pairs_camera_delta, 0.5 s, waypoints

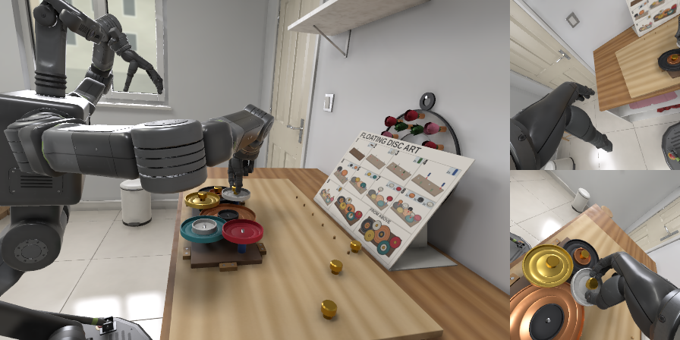R -54 46 802, -7 96 27, -27 -28 92, 30, tips 15 24 125, 23 69 126, 6 69 126, -10 40 66, -21 40 59. L -413 -297 1018, -7 96 27, -89 7 -46, 96, tips 15 12 123, 21 -106 124, 4 -106 125, -13 -107 122, -28 -104 102. Base. Camera 372, 7 -96 -27

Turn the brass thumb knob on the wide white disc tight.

R: position x=+0 y=-1 z=+2 rotation rx=+4.5 ry=-58.7 rz=-16.7 thumb thumb_x=+0 thumb_y=-1 thumb_z=+0 middle middle_x=+0 middle_y=+0 middle_z=+0 ring ring_x=+0 ring_y=+0 ring_z=+0 little little_x=+0 little_y=+0 little_z=+0 | L: position x=+0 y=+0 z=+1 rotation rx=-0.1 ry=+0.0 rz=+0.0 | base forward=+0 left=+0 turn_left=+0.0
